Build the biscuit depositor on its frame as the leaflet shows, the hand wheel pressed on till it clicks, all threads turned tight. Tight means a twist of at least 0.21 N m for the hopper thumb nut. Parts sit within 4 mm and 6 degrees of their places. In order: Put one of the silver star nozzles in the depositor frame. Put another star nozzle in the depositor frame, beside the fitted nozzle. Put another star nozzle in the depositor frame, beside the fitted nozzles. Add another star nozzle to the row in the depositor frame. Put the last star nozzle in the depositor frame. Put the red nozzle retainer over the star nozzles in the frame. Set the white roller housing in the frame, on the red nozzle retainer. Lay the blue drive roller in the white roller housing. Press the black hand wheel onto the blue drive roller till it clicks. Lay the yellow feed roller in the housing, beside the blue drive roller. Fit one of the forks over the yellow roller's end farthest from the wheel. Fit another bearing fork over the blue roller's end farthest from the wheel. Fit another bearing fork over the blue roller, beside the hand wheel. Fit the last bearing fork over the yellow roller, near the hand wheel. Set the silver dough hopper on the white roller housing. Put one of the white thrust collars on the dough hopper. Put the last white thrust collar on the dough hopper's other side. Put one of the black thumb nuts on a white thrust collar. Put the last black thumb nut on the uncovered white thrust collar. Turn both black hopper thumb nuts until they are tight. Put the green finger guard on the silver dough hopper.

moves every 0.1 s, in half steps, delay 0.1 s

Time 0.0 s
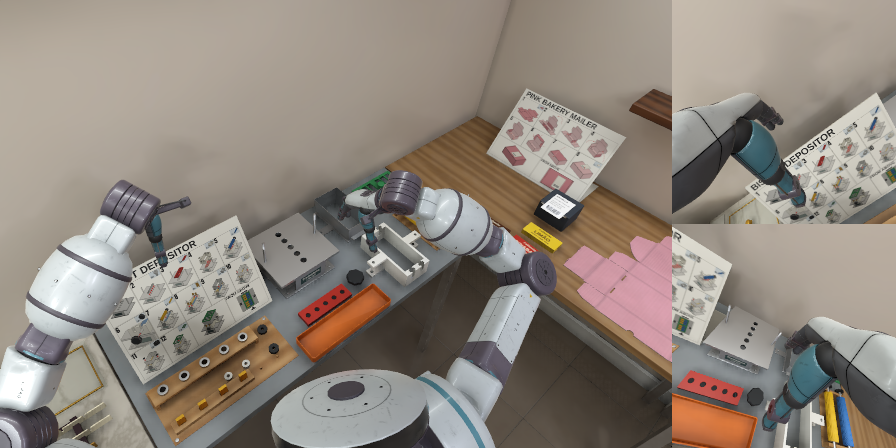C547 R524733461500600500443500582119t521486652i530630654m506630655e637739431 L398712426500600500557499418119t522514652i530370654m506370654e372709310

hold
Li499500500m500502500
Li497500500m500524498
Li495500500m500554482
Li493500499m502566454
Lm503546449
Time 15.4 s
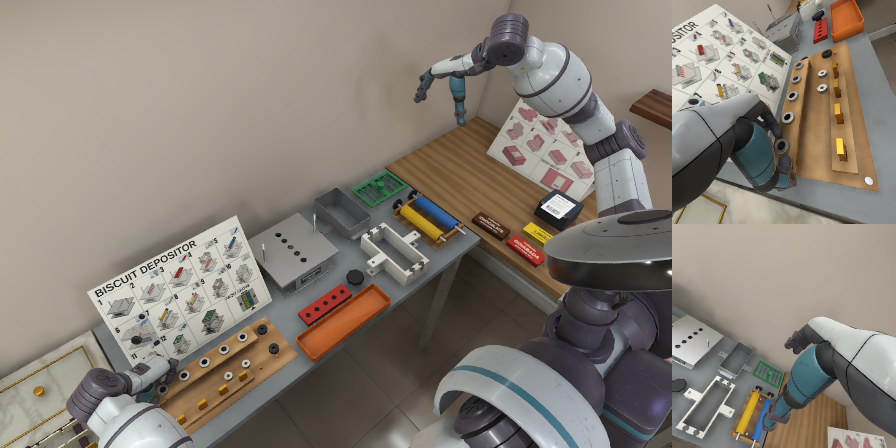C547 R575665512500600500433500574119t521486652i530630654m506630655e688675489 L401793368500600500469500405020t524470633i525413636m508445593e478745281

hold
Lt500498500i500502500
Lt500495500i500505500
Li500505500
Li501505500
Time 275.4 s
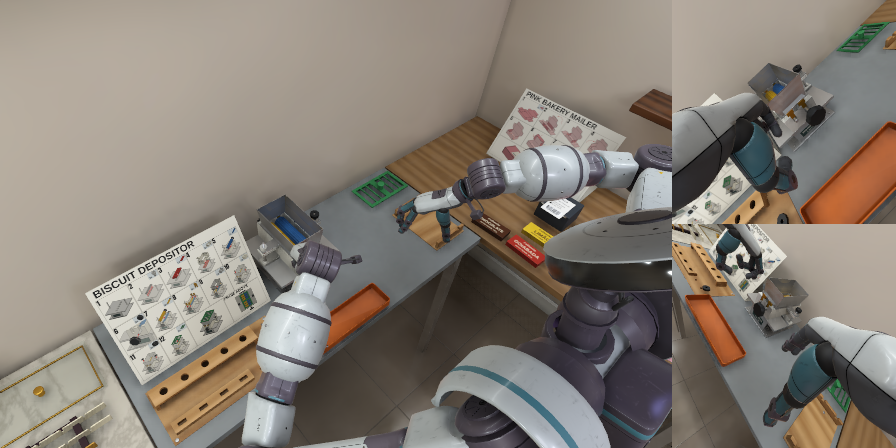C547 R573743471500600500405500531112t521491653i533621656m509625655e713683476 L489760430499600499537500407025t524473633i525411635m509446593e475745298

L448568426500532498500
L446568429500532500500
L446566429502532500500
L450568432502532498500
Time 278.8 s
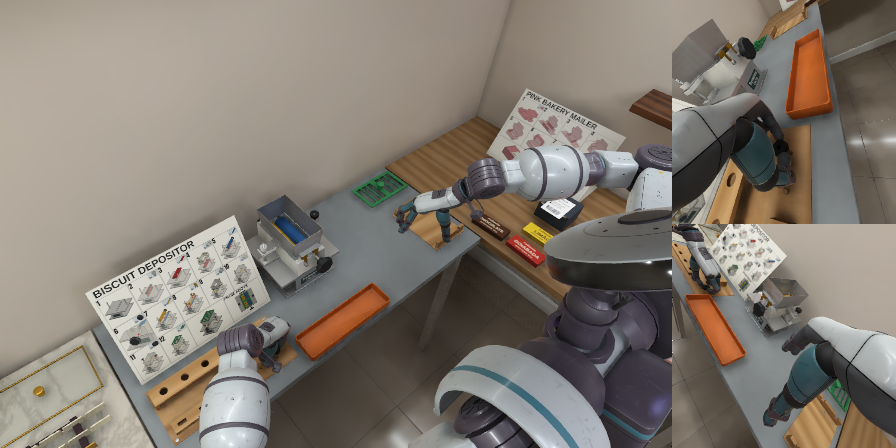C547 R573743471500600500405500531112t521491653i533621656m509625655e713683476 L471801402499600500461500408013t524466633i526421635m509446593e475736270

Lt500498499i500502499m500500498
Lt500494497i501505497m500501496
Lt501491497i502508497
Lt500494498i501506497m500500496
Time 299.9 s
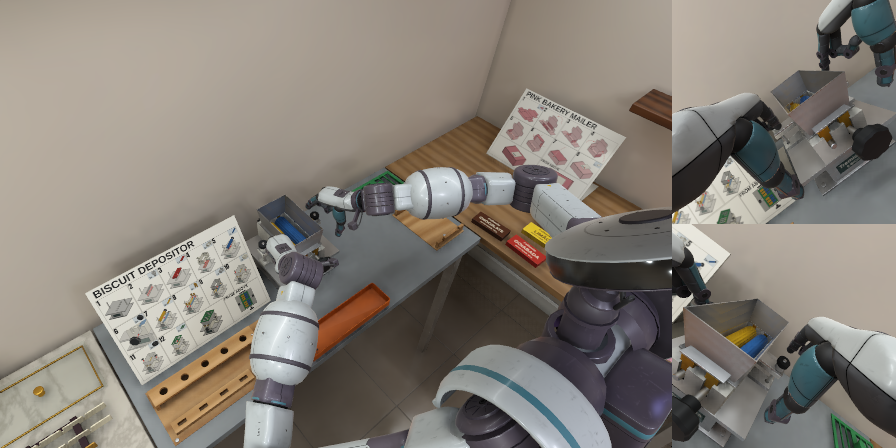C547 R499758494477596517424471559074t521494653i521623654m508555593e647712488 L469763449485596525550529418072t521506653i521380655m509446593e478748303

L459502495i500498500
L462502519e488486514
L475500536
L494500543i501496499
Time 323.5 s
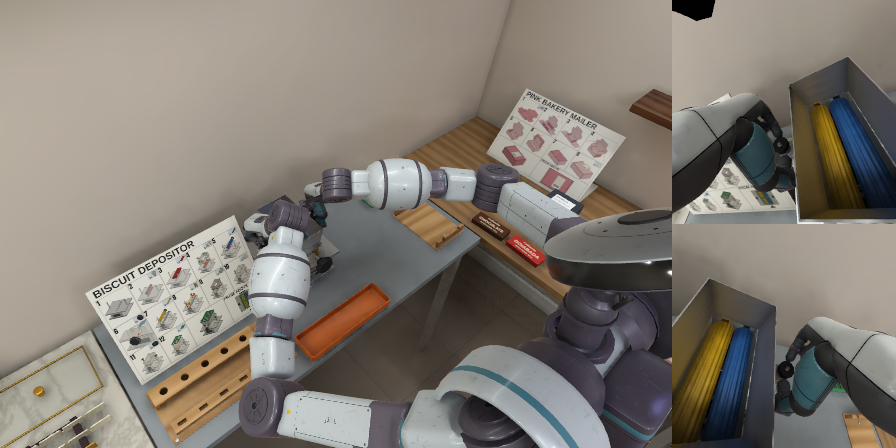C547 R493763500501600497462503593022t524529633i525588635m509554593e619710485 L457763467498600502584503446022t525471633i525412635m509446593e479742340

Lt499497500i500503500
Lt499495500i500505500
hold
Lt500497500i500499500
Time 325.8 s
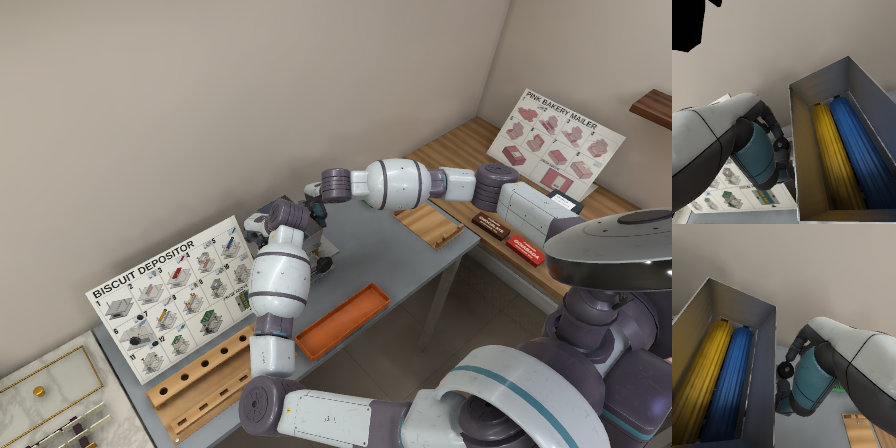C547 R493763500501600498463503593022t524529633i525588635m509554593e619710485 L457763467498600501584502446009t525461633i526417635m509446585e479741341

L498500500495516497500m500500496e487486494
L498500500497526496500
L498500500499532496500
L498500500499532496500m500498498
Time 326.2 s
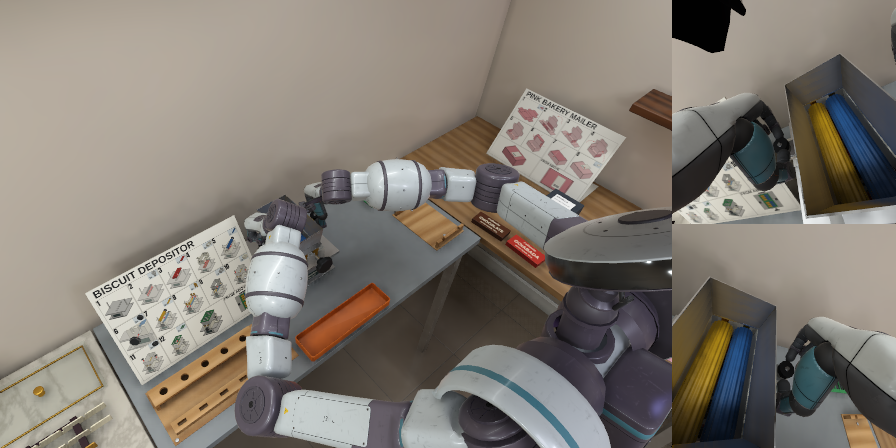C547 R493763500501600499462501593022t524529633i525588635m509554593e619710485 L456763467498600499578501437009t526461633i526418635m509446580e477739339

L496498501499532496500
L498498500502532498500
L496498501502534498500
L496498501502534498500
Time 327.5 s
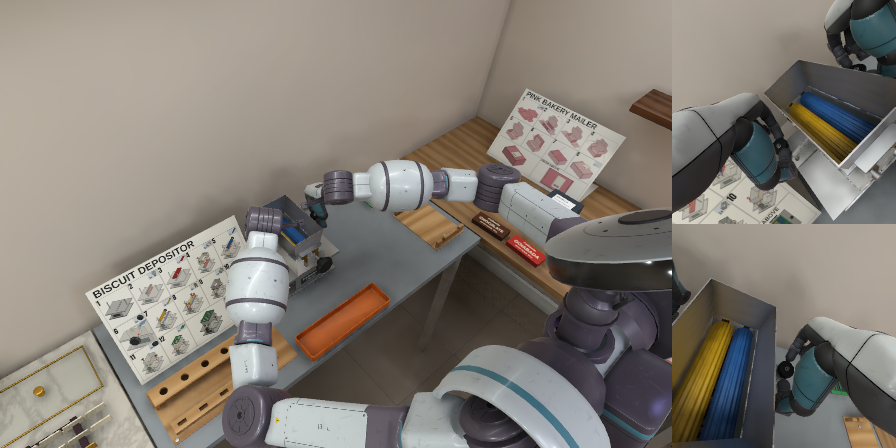C547 R493763500500600500461500592022t524529633i525588635m509554593e620710485 L456763467500600499542499409010t529462633i526419635m509444578e473736333

L498500498500502500500t499501500i500499500
Lt499501500i500499500
L500500500t499505501i499495500m500500501
Lt497509502i499494500m500501506
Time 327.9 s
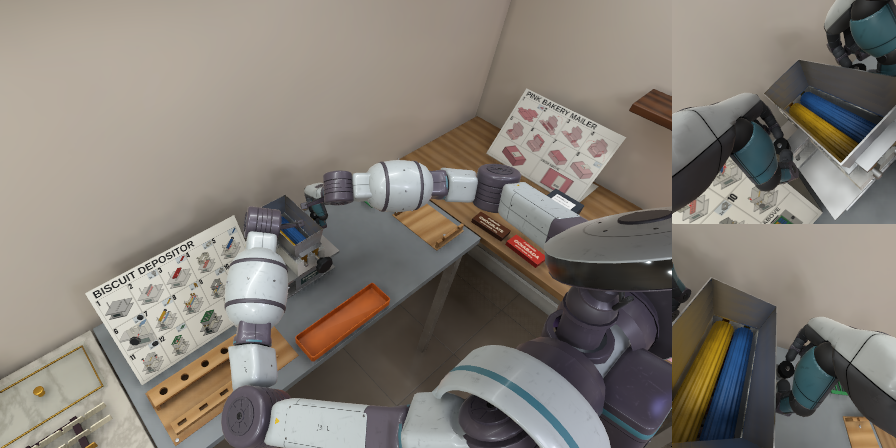C547 R493764500500600500461500592022t524529633i525588635m509554593e620710485 L456763467500600499541499409013t529464633i526417635m509444578e473736333

Lt496507500i499496499m500501507
Lm500500507
R500486500t501498500i500502500 L500486500t498500499i500501500m500500507
R500460500 L500462500t499500500m500501506
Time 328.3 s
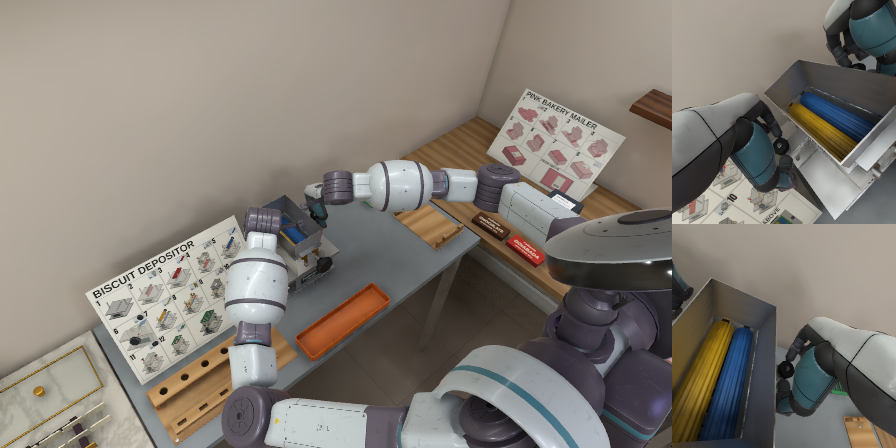C547 R493764500500600500461500592022t524529633i525588635m509554593e620710485 L456763467500600499541499409023t526471633i525412635m509445585e473736333

R510442513500496500500e512468513 L500442488500502500500m500501505
R529442534500488500500t500499500e537462519 L505436461500504500500
R546468558498480500500e564474522 L507456432500508500500
R559502575498474500500e579490519 L510486412500510500500e478496412
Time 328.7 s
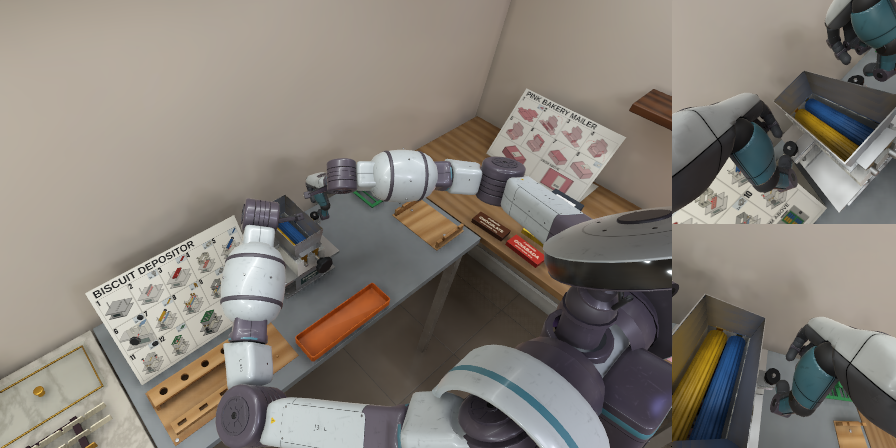C547 R497752505500600500456500590025t524527633i525590635m509554593e628703489 L457752462499600500539500408022t525471633i525413635m509446592e469732327

R566530584498472500500e587502514 L511514400500512498500
R564536586498470500500e584502509 L508522396500512498500
R564532586500470500500e577498506 L508520396500512498500
R564532586500470502500e569498503 L510520396500512498500
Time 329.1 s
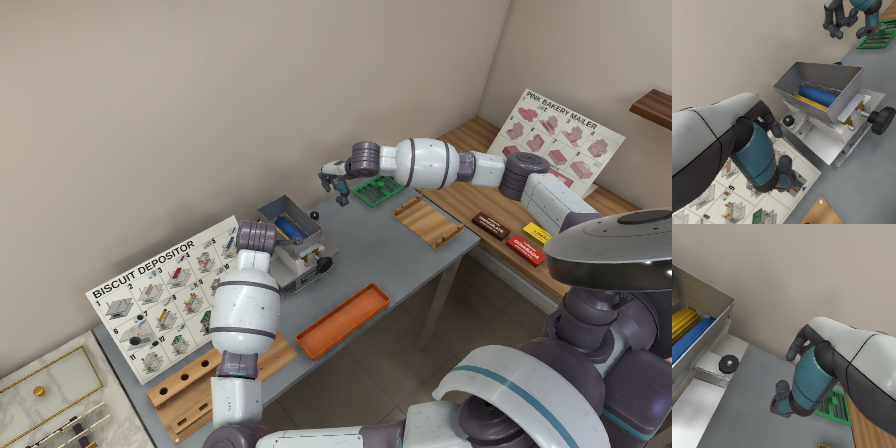C547 R510758522501600499438501578025t524527633i525590635m509554593e644703491 L459753441499600500531501405022t525471633i525413635m509446592e467732304

R566538586498472502500e563500502 L512524393498512498500
R566536586498472502500 L510522394498512498500
R566536588500470500500 L510524396497512496500
R566536588500470500500 L508524396499512496500
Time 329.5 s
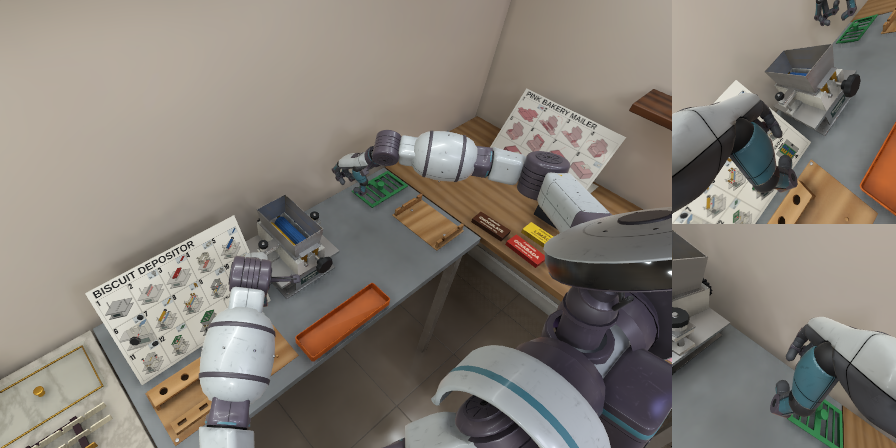C547 R522764538500600499424501565025t524527633i525590635m509554593e654703491 L461757421498600500524501403022t525471633i525413635m509446592e467729285

R564534586500472502500 L508522394500512498500
R564534584500472502500 L510522394500512498500
R564534584500472500500 L510522396500512498500
R564534586500472500500e482510498 L508522398498512498500
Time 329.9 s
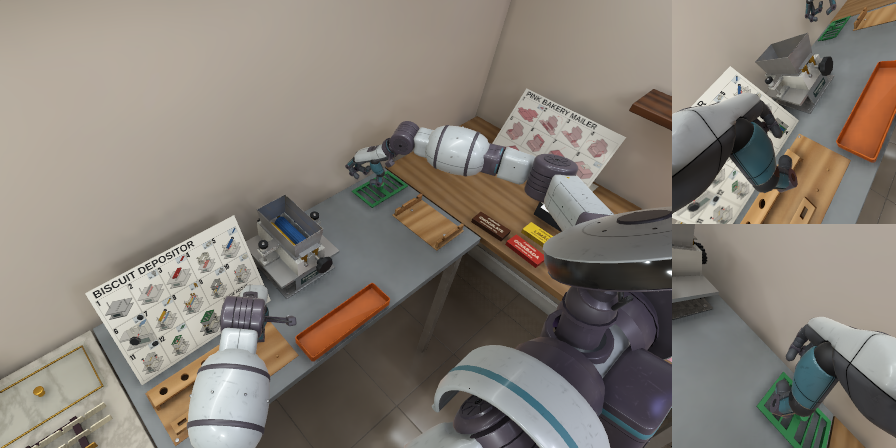C547 R538772559500600500410500545025t524527633i525590635m509554593e658705490 L463762396499600501514501401022t525471633i525413635m509446592e471715254

R562538584500472500500e467512498 L506520414498510498500
R559540581500472500500e449516497 L505514437500506498500
R545546561500478500500e443518494 L505510461500504498500
R523546533502488500500 L500504484
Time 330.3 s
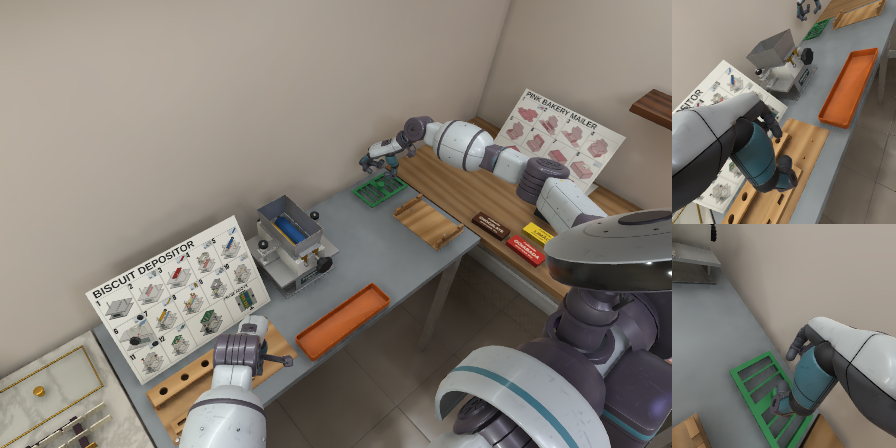C547 R550779575500600499404500528025t524527633i525590635m509554593e651708490 L465765381499600500508500400022t525471633i525413635m509446592e473702242

R508536511
hold
hold
R500498500
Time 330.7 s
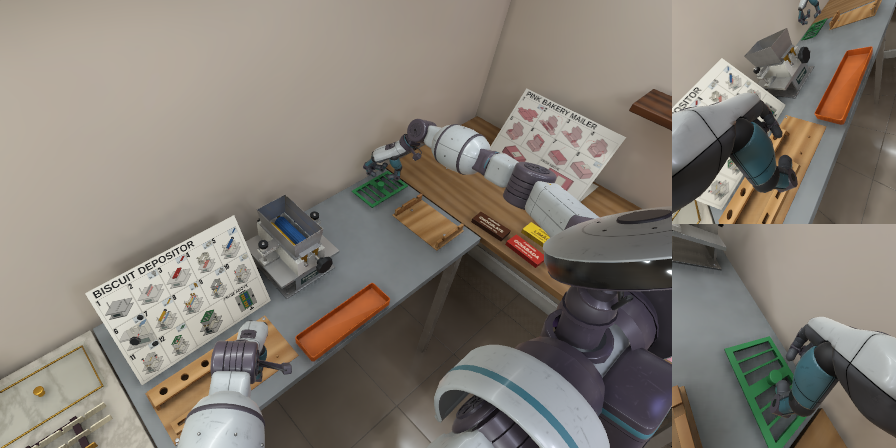C547 R553787579500600500403500523025t524527633i525590635m509554593e645710489 L464766379500600500507500400022t525471633i525413635m509446592e473699240

hold
hold
hold
R498500500 L498502500
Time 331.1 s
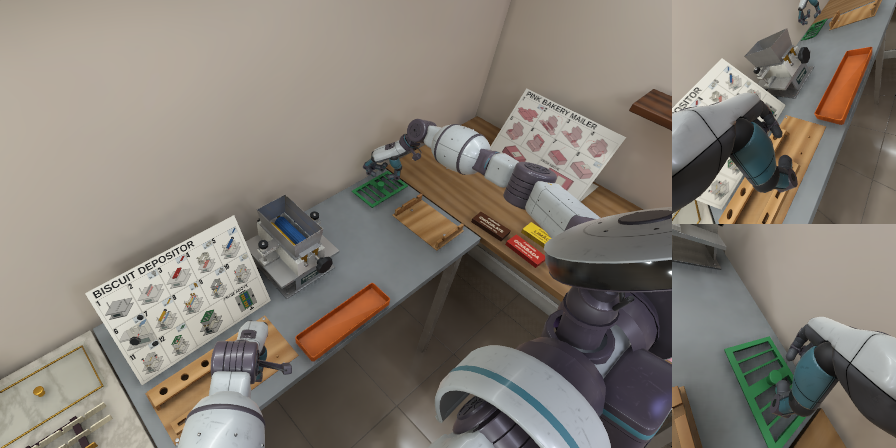C547 R553787579500600500403500523025t524527633i525590635m509554593e645710489 L465766379500600500507500400022t525471633i525413635m509446592e473699240

hold
hold
hold
R504518497
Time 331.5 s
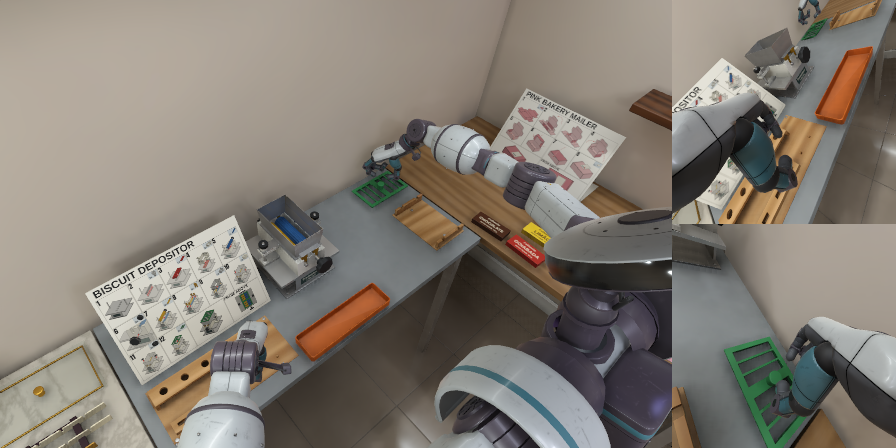C547 R552787579500600500403500523025t524527633i525590635m509554593e645710489 L464766379500600500507500400022t525471633i525413635m509446592e473700240

R505536495
R504544497
R500538500
R498532500
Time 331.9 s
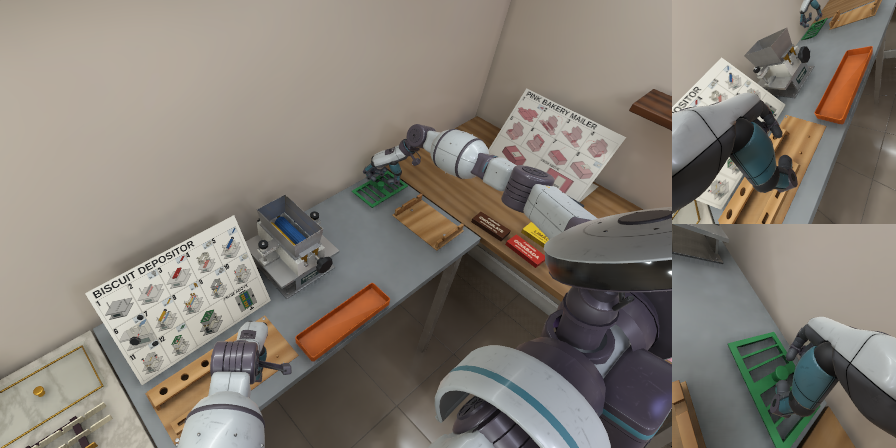C547 R553793579500600500403500523025t524527633i525590635m509554593e644713488 L464766379500600500507500400022t525471633i525413635m509446592e473700240

R500530500
R500518500
hold
hold
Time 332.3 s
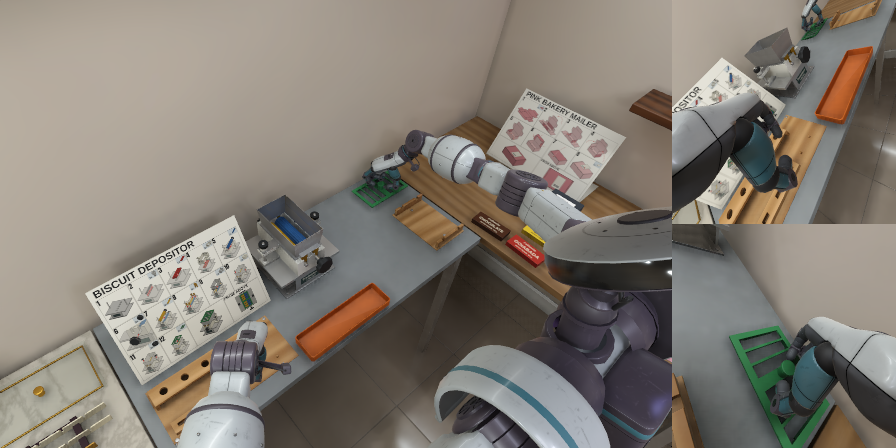C547 R553799579500600500403500523025t524527633i525590635m509554593e640716487 L464766379500600500507500400022t525471633i525413635m509446592e473700240

hold
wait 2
Rt500503500i500496500
Rt500505500i501495500
Ri501495500
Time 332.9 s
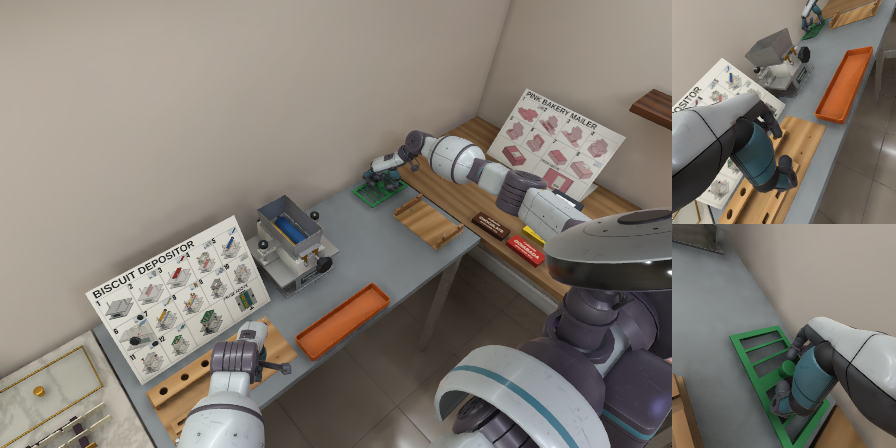C547 R553799579500600500403500523024t524527633i525589635m509554593e640716486 L464766379500600500507500400022t525471633i525413635m509446592e473700240

Ri501495500
Rt500502500i500495500
Ri500495500
Rt499503500i500495500
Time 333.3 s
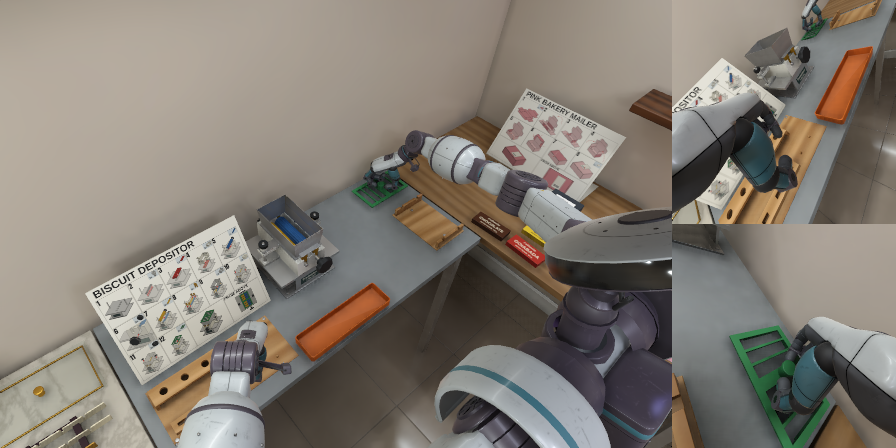C547 R553799579500600500403500523015t524533633i526581635m509554593e640716486 L464766379500600500507500400022t525471633i525413635m509446592e473700240

Rt500503500i501495500
Rt500504500i500498500
Rt500501499i500498499
Rt501505498i501494497m500500497
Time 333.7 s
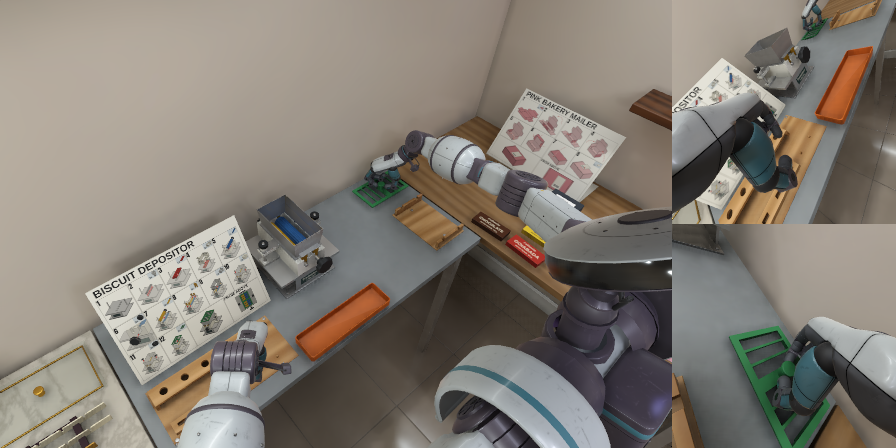C547 R553799579500600500403500523011t524535633i526578636m509554593e640716487 L464766379500600500507500400022t525471633i525413635m509446592e473700240

Rt501510496i502489495m500499496
Ri502489495m500500496
Rt501512496i502489496m500500496
R500486498m500500496
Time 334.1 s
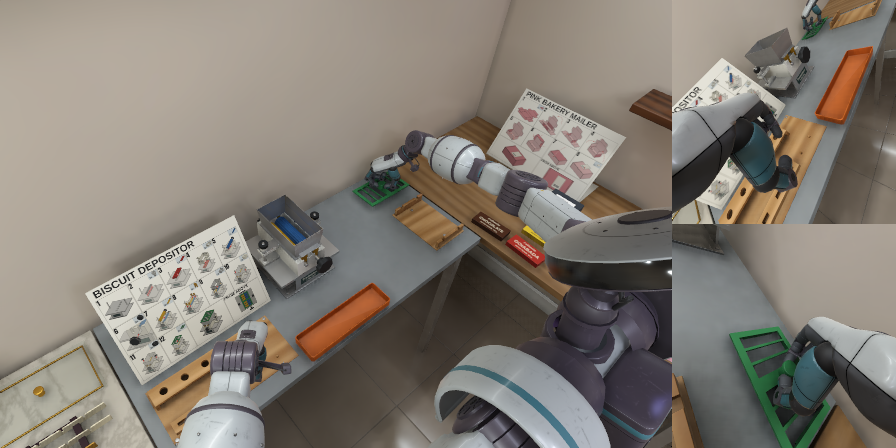C547 R553799579500600500403500523006t524537632i527574634m509554588e640716486 L464766379500600500507500400022t525471633i525413635m509446592e473700240

R497460496500502500500m500500496
R490436485500510500500t501511496i502489495m500500496e552470513
R477422463500520500500m500500496e575460514
R466422442498528500500e579460514
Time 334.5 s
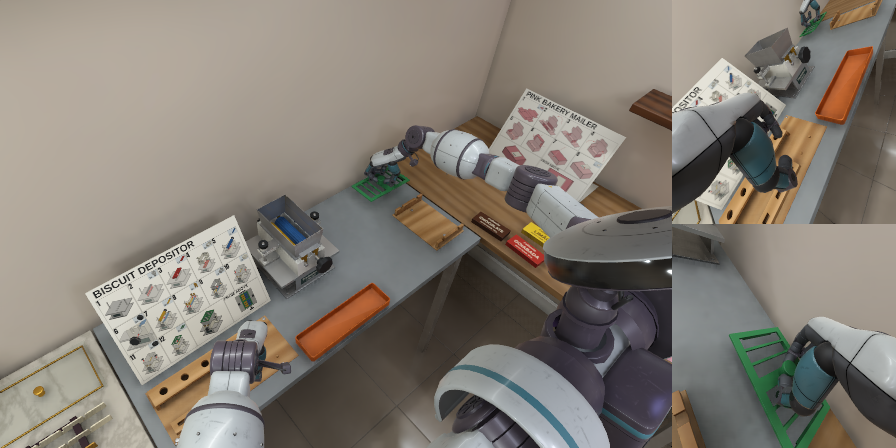C547 R551789576500600500404500528006t524538633i527574635m509554583e647713488 L464766379500600500507500400022t525471633i525413635m509446592e473700240

R456430429498534500500m500501497
R452438426498538500500
R450434428500538502500
R452436428498538502500
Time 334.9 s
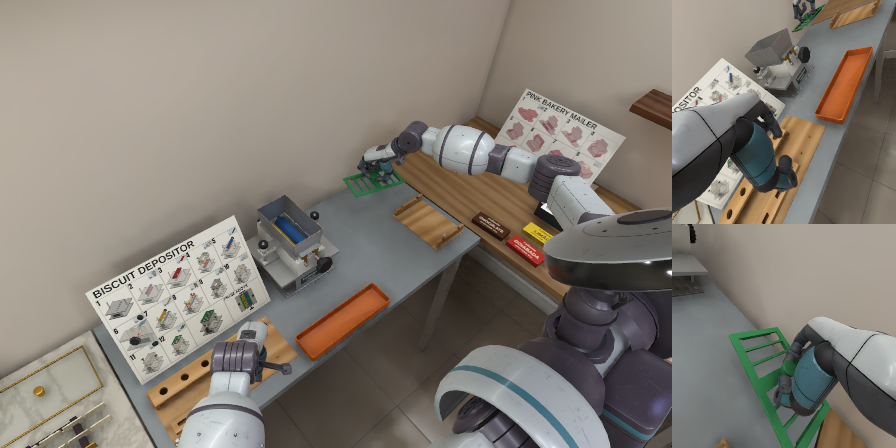C547 R542774562500600500414500551006t524538633i527574635m509555580e660704490 L464766379500600500507500400022t525471633i525413635m509446592e473700240

R452436428498540500500
R450436426500540500500
R448438426500538500500e471480506
R445440425498538500500e454482506
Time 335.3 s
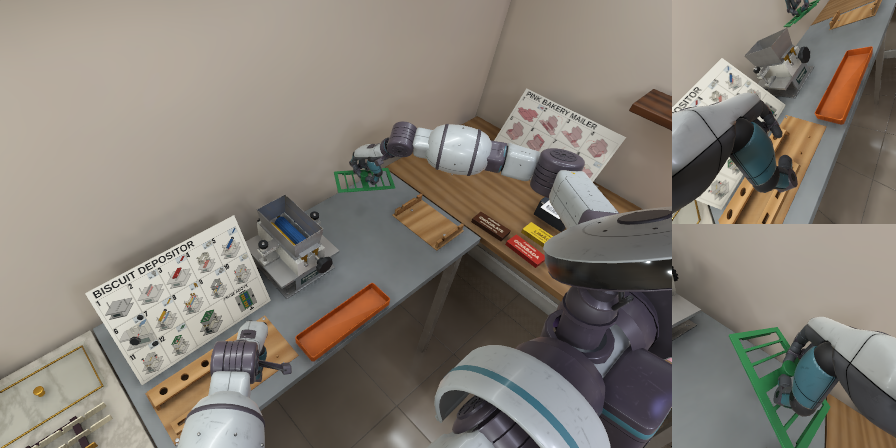C547 R530759544499600500435500576006t524538633i527574635m509555579e660699492 L464766379500600500507500400022t525471633i525413635m509446592e473700240

R441442425498538498500e440486506
R437450422500538498500e426492504
R435454420500536498500e413494502
R429454421500536498500e403492497
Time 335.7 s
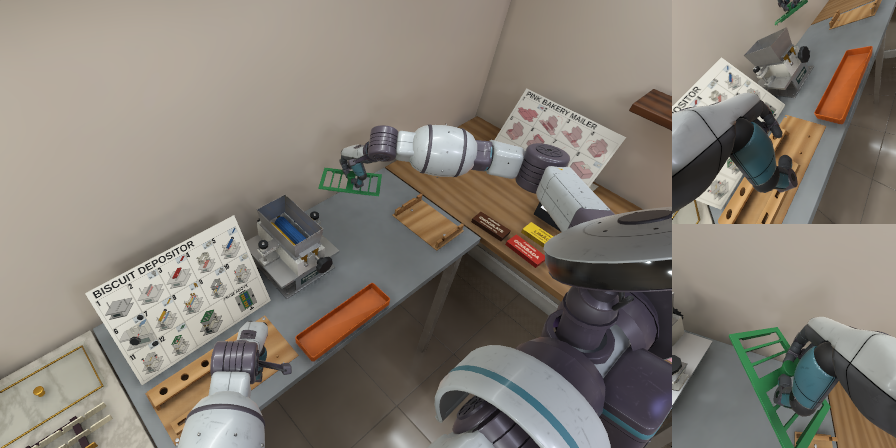C547 R519749529499600500455500589006t524538633i527574635m509555579e650697492 L464766379500600500507500400022t525471633i525413635m509446592e473700240

R427464421500536498500e392494491
R422470420500534498500e387494485
R423472422499532496500e382492478
R422476420497532496500e379494472
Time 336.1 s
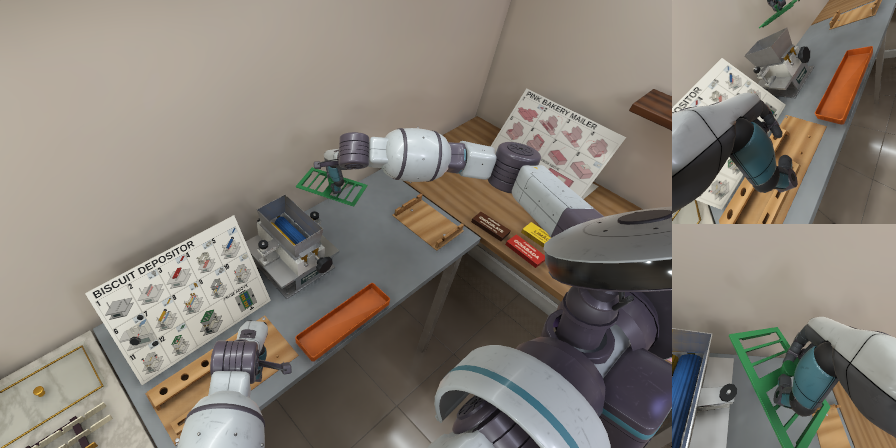C547 R504741513498600500480500598006t524538633i527574635m509555579e630696491 L464766379500600500507500400022t525471633i525413635m509446592e473700240

R420474420500532498500e378492464
R420476420500532498500e377492456
R420474420500534498500e376488448
R425488423500532498500e384490445
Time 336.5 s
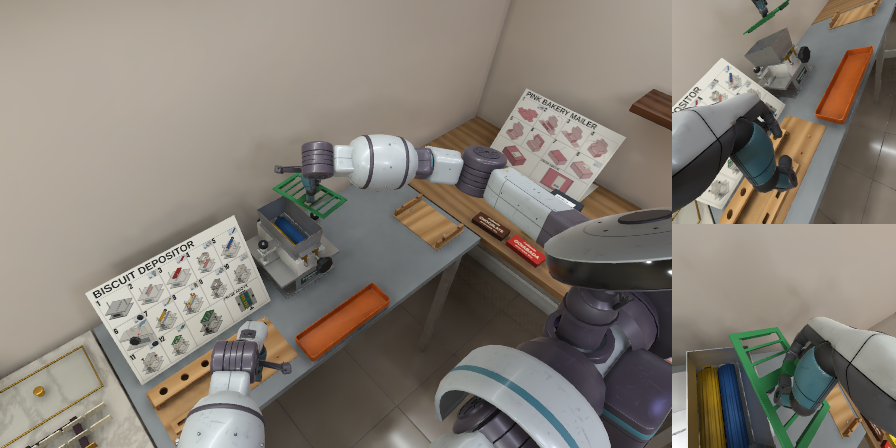C547 R487735496499600500504500600006t524538633i527574635m509555579e605695484 L464766379499600500507500400022t525471633i525413635m509446592e473700240

R432512431500528498500e400476449
R451534448500520498500e428468463
R476540475500510498500e465472483
R495536495e490486497
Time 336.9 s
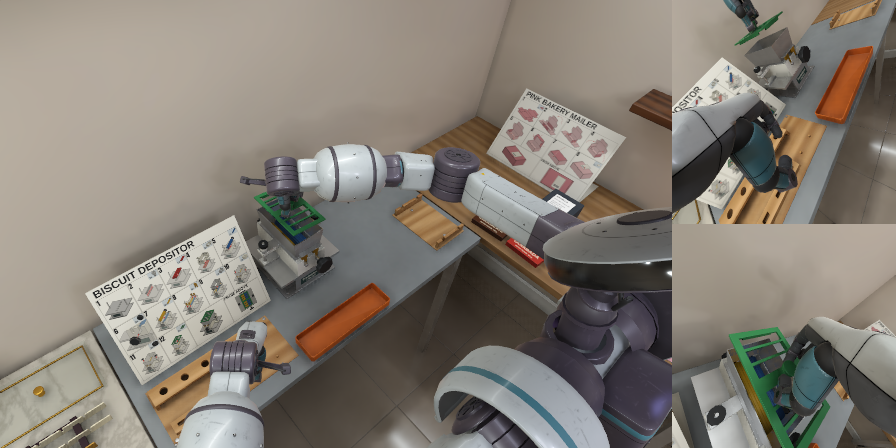C547 R474739483500600500522500598006t524538633i527574635m509555579e584690474 L464766379500600500507500400022t525471633i525413635m509446592e473700240

R502516502e500494502
hold
Rt503511495m500501499
hold
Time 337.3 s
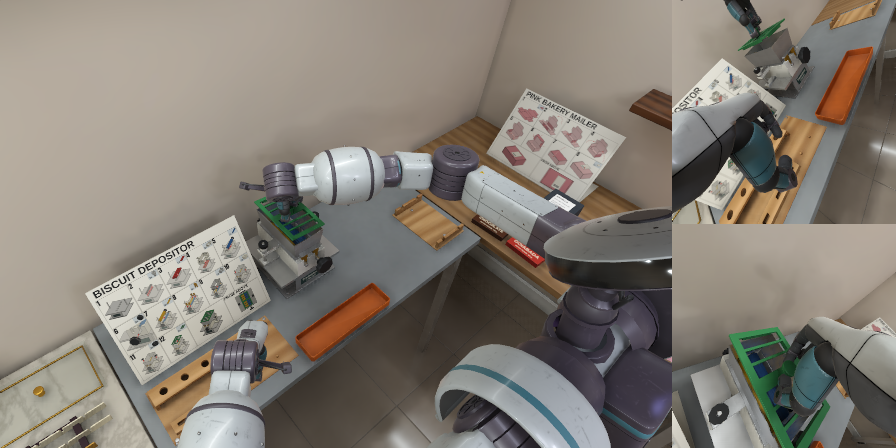C547 R475742483500600499522501597006t524538633i527574635m509555579e583688474 L464766379499600500507500400022t525471633i525413635m509446592e473700240

hold
R500510502506498497500
R501520504511496492500
R500526502509496493500
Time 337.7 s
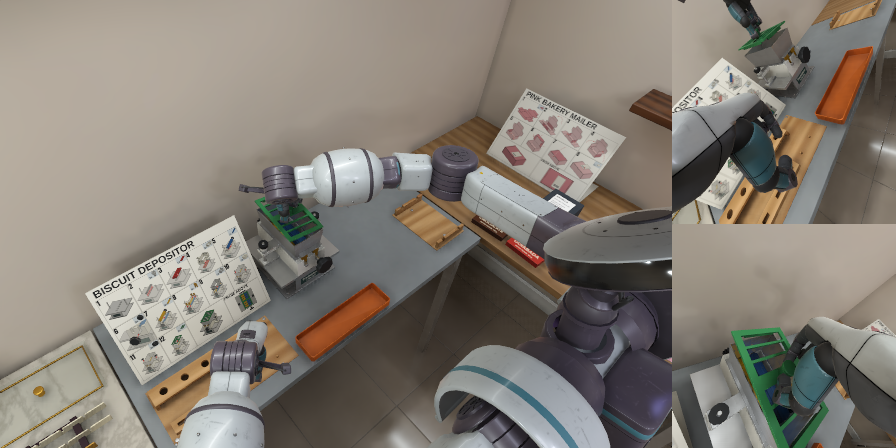C547 R475745483503600503521496598007t526538633i527574635m509556579e582689473 L464766379500600500507500400022t525471633i525413635m509446592e473700240

R498520502505496495500
R498518500
R500514500502500500500
R500514500
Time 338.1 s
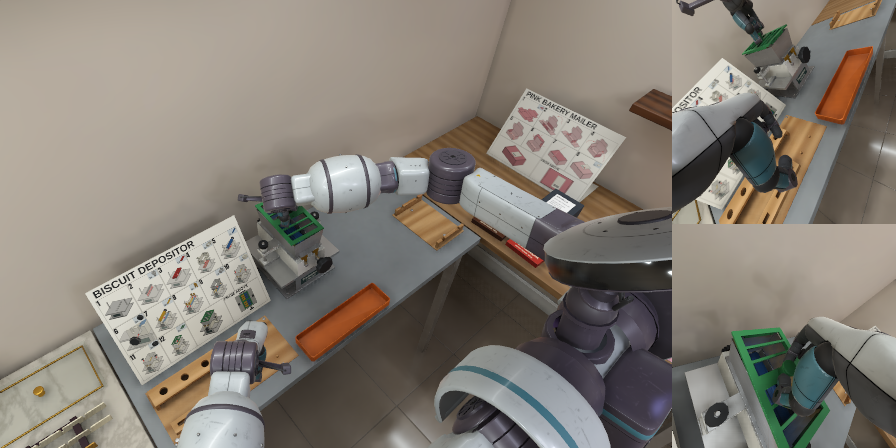C547 R475747483505600506519493598007t526538632i527574634m509556579e581690472 L464766379500600500507500400022t525471633i525413635m509446592e473700240

hold
hold
hold
Rt500508498i501492497
R500512500t500503499i500497499
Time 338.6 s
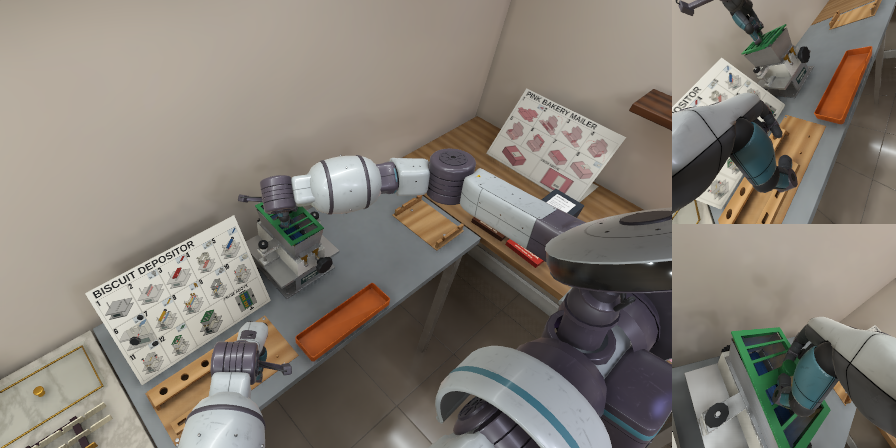C547 R475747483504600506519493598007t525538631i527575634m509556579e581690472 L465766378500600500507500400022t525471633i525413635m509446592e473700240

Rt500499500i500500501
Ri501500500
Rt500498501i500501500
Rt500498501
R500510500t500495501i499503500
Rt500491502i498509501m500499504
Rt500487504i498515501m500498509
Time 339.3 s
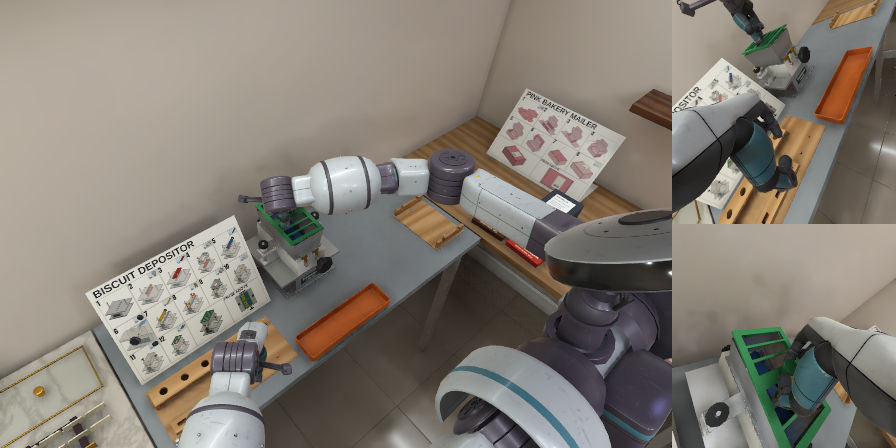C547 R475748483504600506519493598010t525536630i527577633m509556579e581690472 L465766379500600500507500400022t525471633i525413635m509446592e473700240

Rt499485503i497517501m500498509
Rt499485503i499509501m500499508
Rt499488503i500501501m500500505
R500504498i501497500m500501504
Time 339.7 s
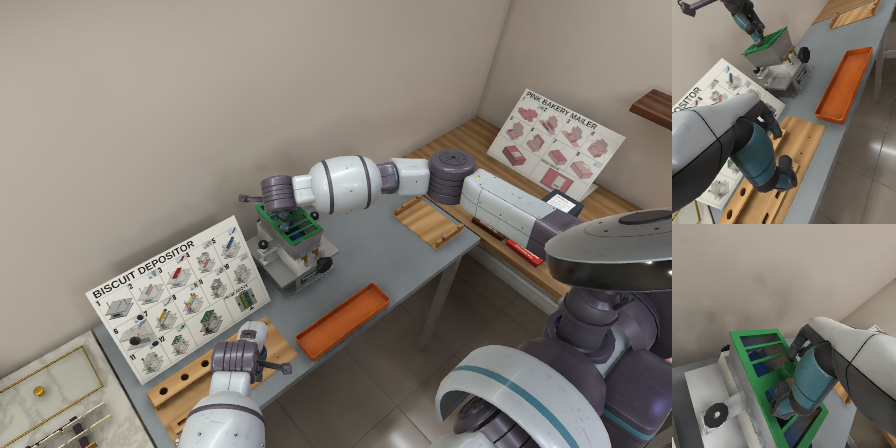C547 R475748484504600505519494598030t524524632i524594635m509554589e581691472 L465766379500600500507500400022t525471633i525413635m509446592e473700240

R499484496t500496502i500497500
R502458498502498498500t500499501e503468508
R522434497502488500500t500504500e528432526
R552434493500480500500t500507499e561432544
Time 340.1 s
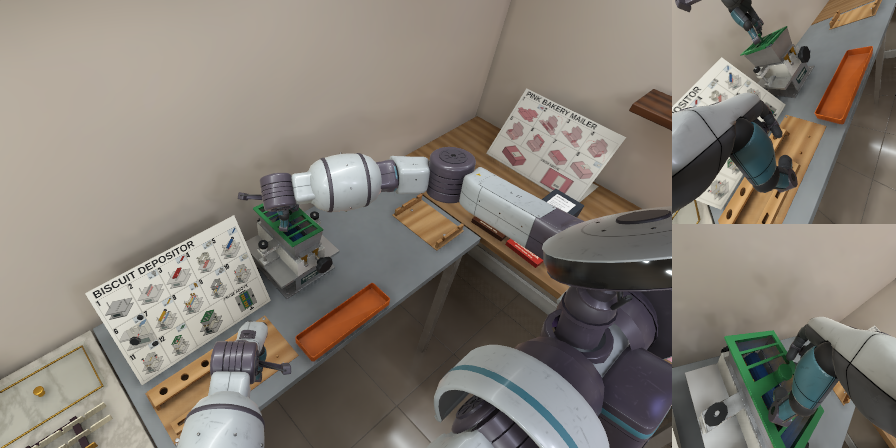C547 R475744483505600506519494598035t524517635i525591635m509555593e581688473 L464766379500600500507500400022t525471633i525413635m509446592e473700240

R578462491498472500500t500507499e590464554
R589498490496464499500e607494556
R592512492494462497500t500502499e614502553
R590510492494462497500e617500547
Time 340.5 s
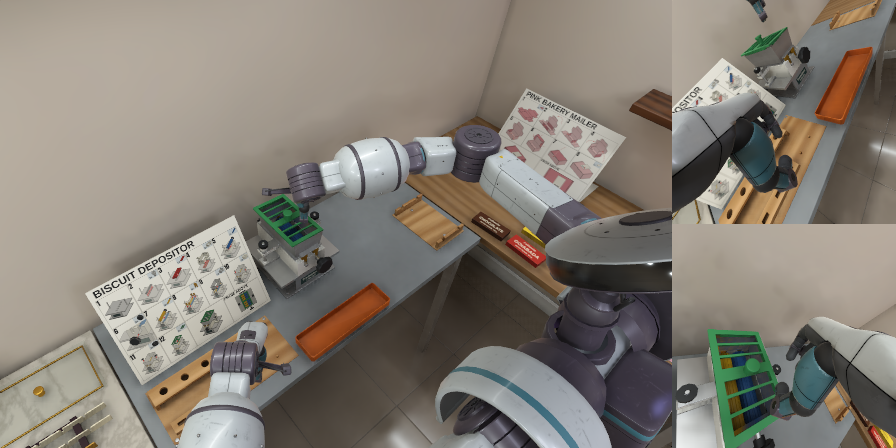C547 R489735481503600507498493600028t524525634i525591635m509555593e599679483 L465766378500600500507500400022t525471633i525413635m509446592e473700240

R591512490496462499500e619500540
R593510487496462499500e622500534
R593510487494462499500e623502526
R591510488494462499500e625516517
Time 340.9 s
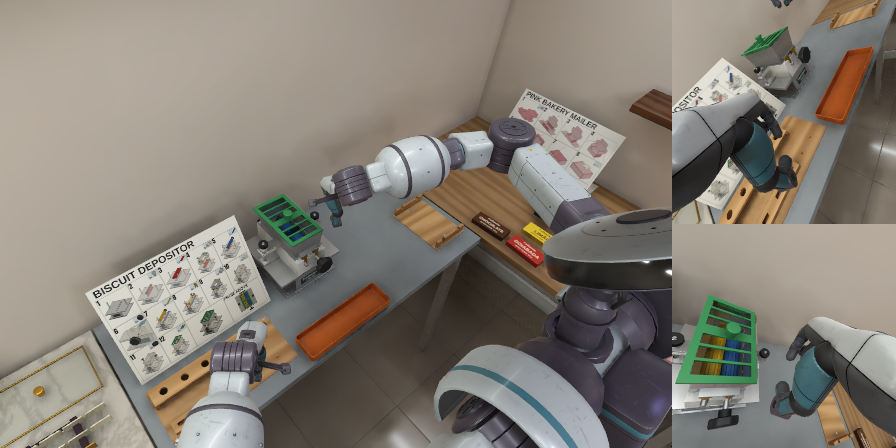C547 R508737479502600506470495595027t524525633i525591635m509555593e624678492 L464766379500600500507500400022t525471633i525413635m509446592e473699240

R591512490494462499500
R592512492496462499500
R591512490496462499500
R591510488496462499500
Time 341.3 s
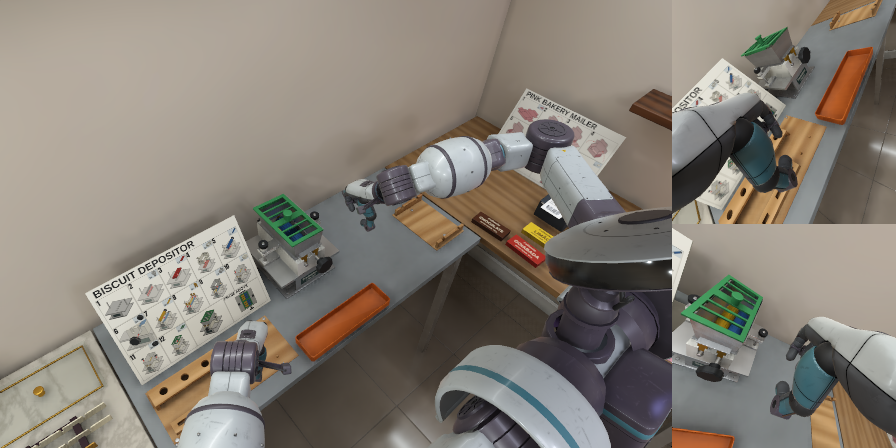C547 R527738477501600505445497583027t524525633i525591635m509555593e650680495 L464766379500600500507500400022t525471633i525413635m509446592e473699240

R591510488494462501500
R591510490494462501500e636490475
R593510489494462499500
R591508490496462499500
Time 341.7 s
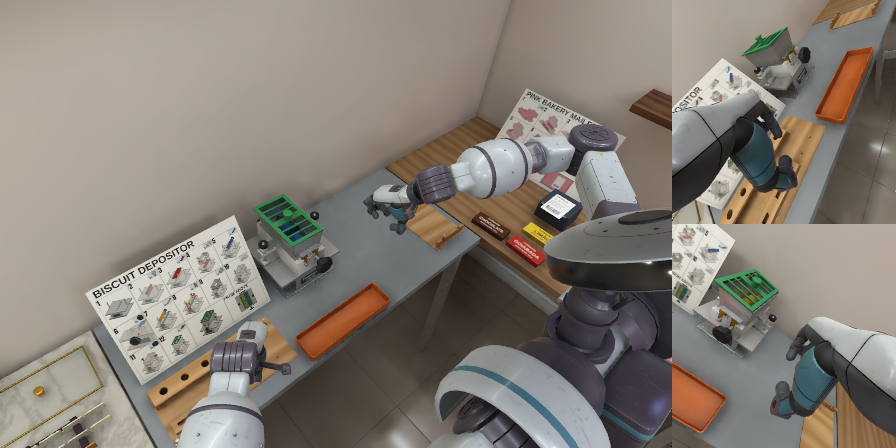C547 R547740474500600503424498565027t524525633i525591635m509555593e678680491 L464766379500600500507500400022t525471633i525413635m509446592e473699240

R591510490496462501500
R587510490494462501500
R574508492494470501500
R554506495496478501500
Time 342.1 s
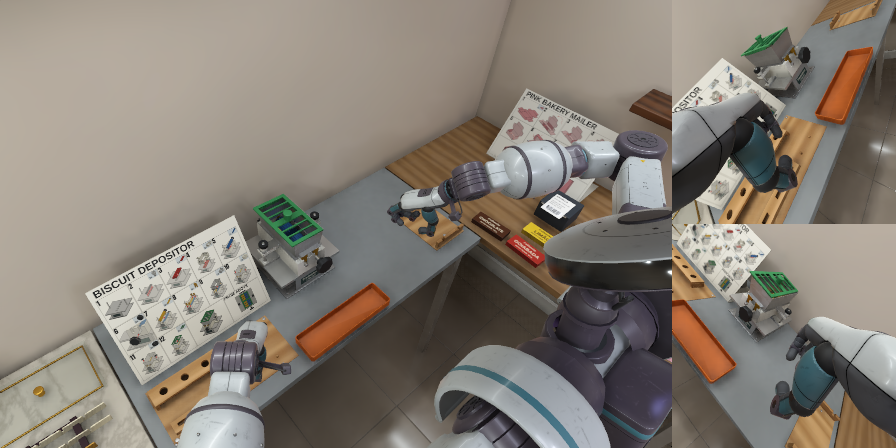C547 R566742472500600502409499541027t524525633i525591635m509555593e704678482 L464766379500600500507500400022t525471633i525413635m509446592e473699240

R528504498498488498500
hold
hold
hold
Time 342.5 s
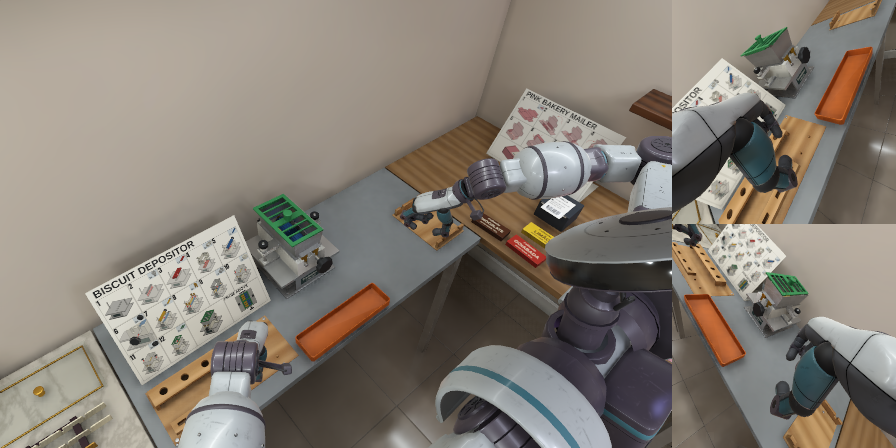C547 R573743471500600501405500531027t524525633i525591635m509555593e713677477 L465766379500600500507500400022t525471633i525413635m509446592e473700240

R476498503500510500500
R452494505500520500500
R428492508500528500500e413504544
R417492509500534500500e395502547
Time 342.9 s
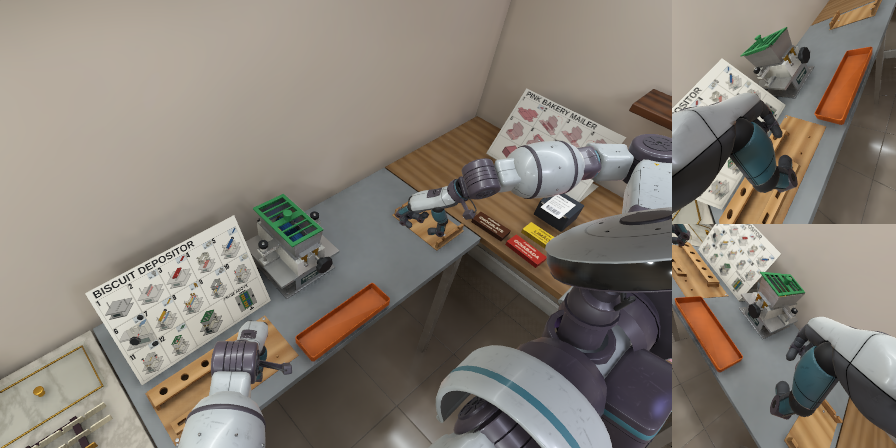C547 R567742472500600500408500540027t524525633i525591635m509555593e702678483 L465766379499600500507500400022t525471633i525413635m509446592e473700240

R411490510500538500500
R412488508502538500500
R414488508502536500500
R414490508502536500500
